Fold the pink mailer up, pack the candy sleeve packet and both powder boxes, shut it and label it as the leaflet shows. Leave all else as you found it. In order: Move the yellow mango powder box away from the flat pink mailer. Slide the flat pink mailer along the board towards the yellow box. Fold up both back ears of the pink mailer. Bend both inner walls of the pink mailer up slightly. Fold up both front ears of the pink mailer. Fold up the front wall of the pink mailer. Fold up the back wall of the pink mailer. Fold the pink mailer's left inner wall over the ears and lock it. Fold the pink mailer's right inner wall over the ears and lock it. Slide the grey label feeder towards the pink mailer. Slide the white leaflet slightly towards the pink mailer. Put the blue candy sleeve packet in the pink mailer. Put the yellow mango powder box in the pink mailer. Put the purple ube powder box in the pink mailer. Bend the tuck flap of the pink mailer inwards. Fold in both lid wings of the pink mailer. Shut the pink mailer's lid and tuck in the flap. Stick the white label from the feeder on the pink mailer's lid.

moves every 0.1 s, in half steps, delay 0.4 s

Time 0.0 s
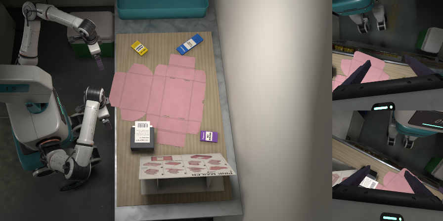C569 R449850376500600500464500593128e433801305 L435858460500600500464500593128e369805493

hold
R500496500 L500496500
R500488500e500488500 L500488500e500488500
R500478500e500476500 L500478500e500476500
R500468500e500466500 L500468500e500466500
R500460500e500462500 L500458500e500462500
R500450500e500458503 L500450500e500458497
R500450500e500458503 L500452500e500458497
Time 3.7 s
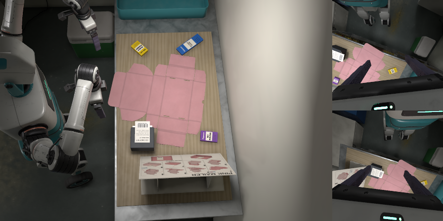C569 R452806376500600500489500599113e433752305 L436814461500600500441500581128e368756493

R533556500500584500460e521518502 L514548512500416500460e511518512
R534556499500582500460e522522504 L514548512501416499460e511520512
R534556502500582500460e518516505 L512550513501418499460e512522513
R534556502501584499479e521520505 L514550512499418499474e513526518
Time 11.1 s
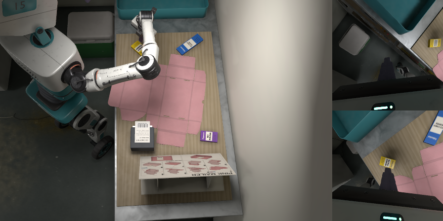C569 R494863488489598519574521436000e501781401 L420863555520598491572479434000e333783554

B500500424
B500500428
B500500432
B500500438
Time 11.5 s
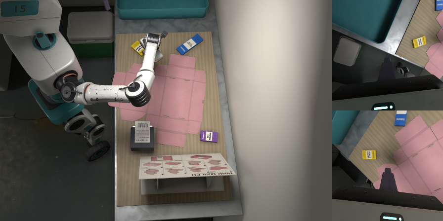C569 R504863458494598521556521420000e490781372 L448863540517598486554479418000e364783561

B500500445
B500500453
L499500501 B500500461
B500500469
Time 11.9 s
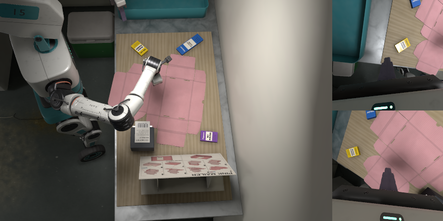C569 R506863429499598522536521409000e474781348 L470863522513598483534479408000e393783560

L500500503 B500500479
R500500503 B500500489
L500500503
hold
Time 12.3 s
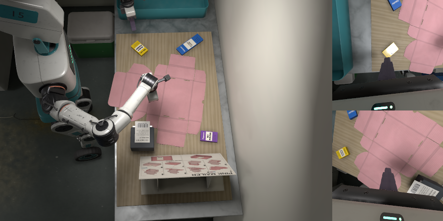C569 R504863409502598522523521405000e460781335 L482863507511598481520479404000e411783557

hold
hold
L502518496506522500540
L502536493510542499540
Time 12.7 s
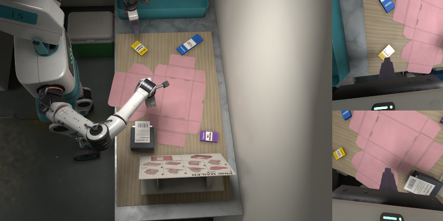C569 R503863404503598522519521404000e456781332 L486863503510598481516479404000e416783555

L503542492511550501540
L505540490511552501540
L505540490513550499540
L503542492513550499540
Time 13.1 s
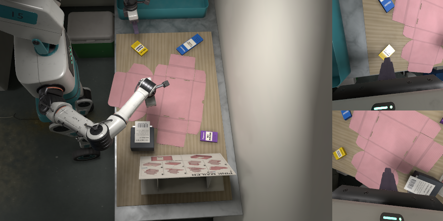C569 R503863405503598522519521404000e456781332 L485865503509598482510481402000e417784555

L503542492513550499500
L505540493511550501500e531510475
L506540492511550501500e530508473
L505538493510546499500
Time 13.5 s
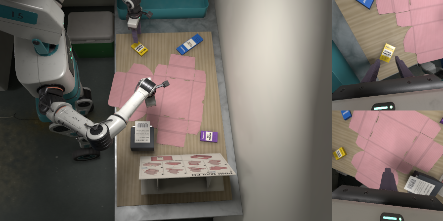C569 R503863405503598522519521404000e456781332 L486874501503599488473490404067e425787550

L503522497507528499500
L501506499
L500500500500502500500
L500500500
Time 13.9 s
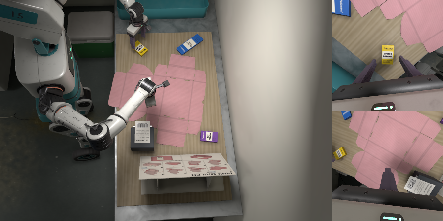C569 R503863405503598522519521404000e456781332 L487883499500600497438497421086e432790545

hold
L500504500500498500497
L501528499500500500500
L503550497
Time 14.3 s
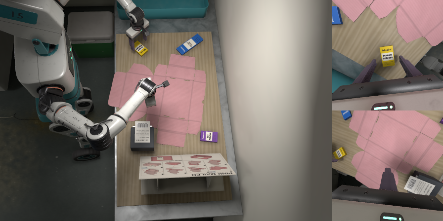C569 R503863405503598522519521404000e456781332 L488886498500600500429500430086e434791543

L500554497
L500542497
L500522500500500497497
L500508500
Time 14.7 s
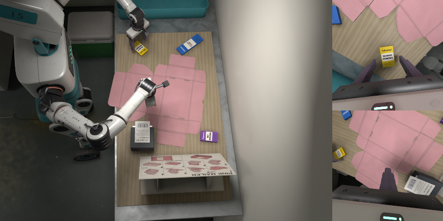C569 R503863405503598522519521404000e456781332 L488888498500600500429500430086e435792543

L501500501500500500497
hold
L500500500500500500497
hold
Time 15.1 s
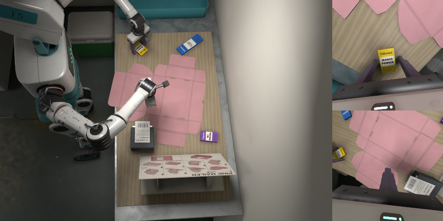C569 R503863405503598522519521404000e456781332 L488897498500600500428500430080e437797542

L500500500500500500497
hold
L500500500500500500497
hold
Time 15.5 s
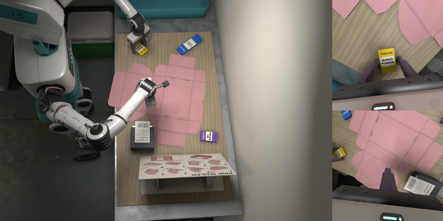C569 R503863405503598522519521404000e456781332 L488897498500600500428500430074e437797542

L500500500500500500497
hold
L500500500500500500497
hold
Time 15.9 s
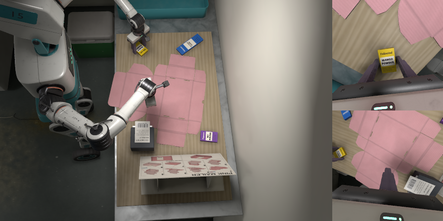C569 R503863405503598522519521404000e456781332 L488897498500600500428500430068e437797542

L500500500500500500497
hold
L500500500500500500497
hold
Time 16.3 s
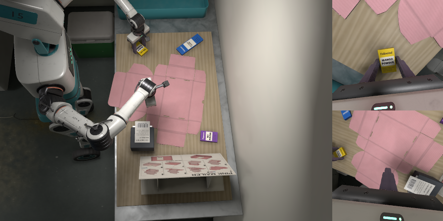C569 R503863405503598522519521404000e456781332 L488897498500600500428500430062e437797542

L500500500500500500497
hold
hold
L500500500500500500497
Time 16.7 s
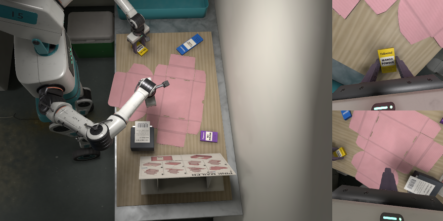C569 R503863405503598522519521404000e456781332 L488897498500600500428500430056e437797542

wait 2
L499478501
L493460507500504500500
L471468524500522500500
L444490543500538500500
L431500555500544500500
L428500555500546500500e429512562
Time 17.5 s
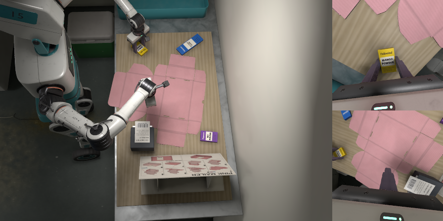C569 R503863405503598522519521404000e456781332 L488896498500600500428500430054e437796542

L429500553500546503500e428520557
L435502551500544503500
L450508540500534500500
L465516527500522500500e459524524
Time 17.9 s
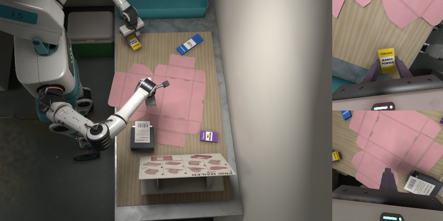C569 R503863405503598522519521404000e456781332 L478892506501600500414501449054e426794552

L482524513501510501500e484524512
L496528504501504501518e506520500
L501518501
L500508500
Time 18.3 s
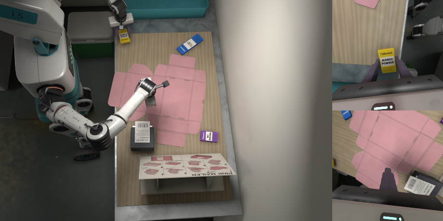C569 R503863405503598522519521404000e456781332 L464893516501600500402501478054e411798563

hold
hold
hold
hold
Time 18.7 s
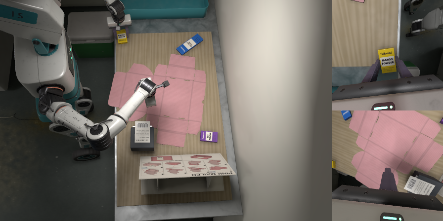C569 R503863405503598522519521404000e456781332 L462897518500600500401500484054e409802564

hold
R493526495499502501500e503522492 L508466490500490500460
R484550488496506501500e504536483 L518440475500478500460
R465560470493512501500e494536473 L537460448500458500460
R450556457490518504500e483530464 L555494426500436500500
R442556450488522505500e479534462 L561512415500426500460
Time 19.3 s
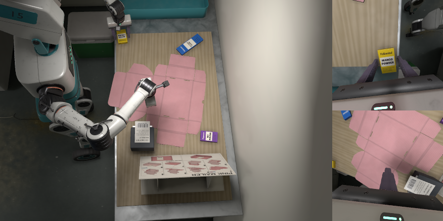C569 R503863405503598522519521404000e456781332 L462898518500600500401500483072e409802564

R440556449487522504500e479536465 L561512412500426500460
R439554450487522504500e480538469 L561512412500426500500
R439554450487522506500e480538469 L562512414499424499500
R439556450487522506500e480540472 L562512414500424497500
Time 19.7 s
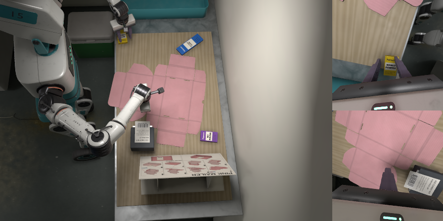C569 R496875399503599516510516402000e455788326 L469890508500600500411500454040e419798558

R441554453487520504500e480540475 L559512419500430497500
R463542471491512502500e489528485 L537516448499454499500
R486528488 L514518479499482499500
R497522500 L501522499499496499500
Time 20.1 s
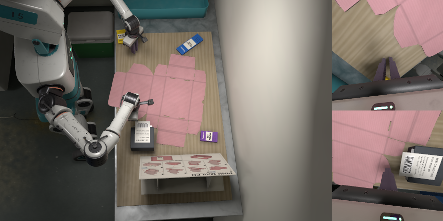C569 R483887388502600507493507400000e451797319 L483893489499600500450500413002e437799542

R500520503 L500520503
R500512500 L501512501
R500506500
hold
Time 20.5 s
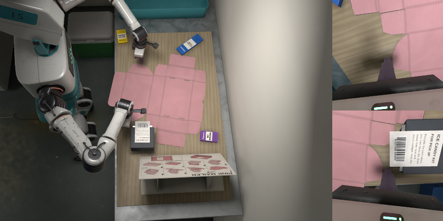C569 R475896381500600500483500401000e448803315 L491896477499600500483500401000e446802530

hold
R503504506 L500504494
R502502511 L499502487
R503502519 L498502480
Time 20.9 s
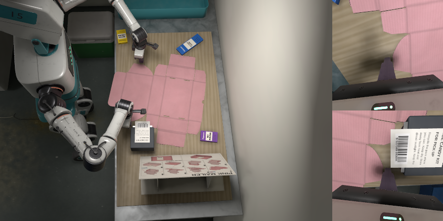C569 R474898381500600500483500401000e449804316 L491898477500600500483500401000e446803530

R503502519 L498502480
R504502513 L498502486
R502500509 L498500491
R501492507 L495492491
R500484503 L488484487497500500500
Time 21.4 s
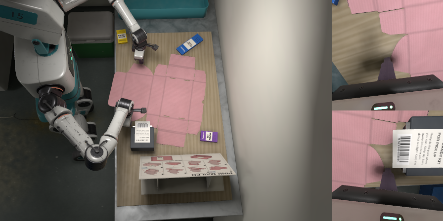C569 R475898383500600500483500401000e450804317 L491898475500600500483500401000e447803529

R497486494503494500500 L476486479497496500500
R494492487503490500500 L462494473497492500500
R491496484504488499500 L456498472497490500500e499484499
R492498485504488499500 L452498474497490500500
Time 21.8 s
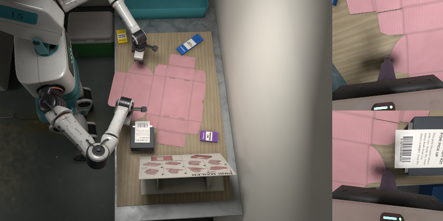C569 R475898383500600499483499401000e451803318 L491898475500600501483501401000e447802528

R492498488503488500500 L452498476496490501500
R492498491503488500500 L451498479496488501500
R493498495503486500500e484514488 L451498482496488501500
R494498500504486499500 L448498485497488500500
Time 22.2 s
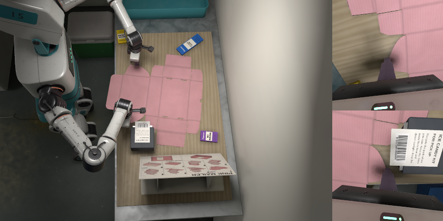C569 R473896379500600499489499401000e447803315 L484897471500600501489502401000e446799528

R497498506504484499500 L447498489497486500500
R501498510501482499500 L445498490496484501500
R502498511503482500500 L444498492496482501500
R502498514504482499500 L444498494496482501500
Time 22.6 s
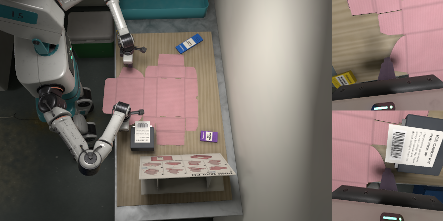C569 R471896376499600499497499400000e443805311 L474896468500600501498501400000e445797529

R500498521504482499500 L442498499497484500500
R498498531503482500500 L445498504497484500500e488488516
R495498539503484500500 L450498516496486501500e482488522
R489498548504488499500 L458498525496490501500e476494533
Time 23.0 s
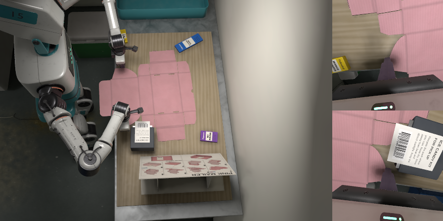C569 R471897376500600498509498400000e443806311 L462896468500600501510501401000e444795532

R480498553 L467498535
R475498555 L478500539497500500500
R481498539504500502500 L489500524
L498498504
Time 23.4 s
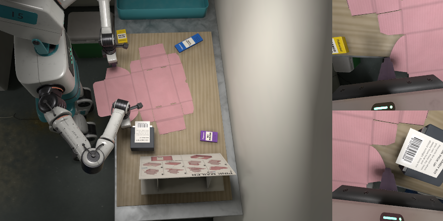C569 R471897380500600498521498402000e447805314 L451896470500600501522501403000e441793535

R498498510
hold
hold
R503498497 L501498504
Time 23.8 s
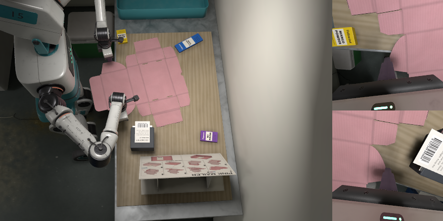C569 R467896389500600498524498403000e454805320 L445897478500600501524501403000e435793543

R511496488 L503496516
R536494483 L525496531
R564494488 L552496539
R581496497e518490516 L569496540
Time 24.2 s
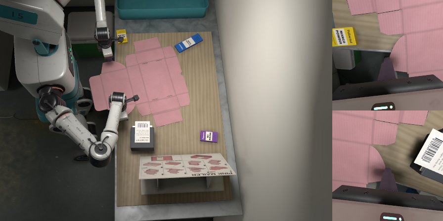C569 R467896389500600498523498403000e454805320 L445896479500600501524501403000e435793543

R585498504e527486527 L575498535
R586498508 L579500531
R582502512 L578500526e512504489
R565506512 L564504520
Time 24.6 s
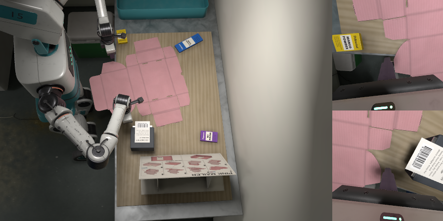C569 R475895386500600500524500403000e452805318 L451896484500600500524500403000e431793548

R545510508 L545510513
R522518504 L521518505
R507520502 L506520500
R500514500 L500514500
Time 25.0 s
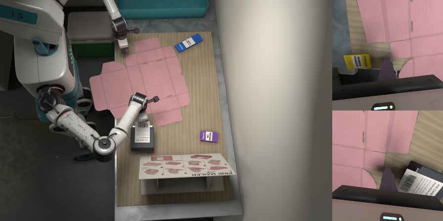C569 R493895388499600500524500403000e459803326 L467895491500600500524500403000e431794548

hold
hold
R497504506 L503504494
R497502511 L505502487
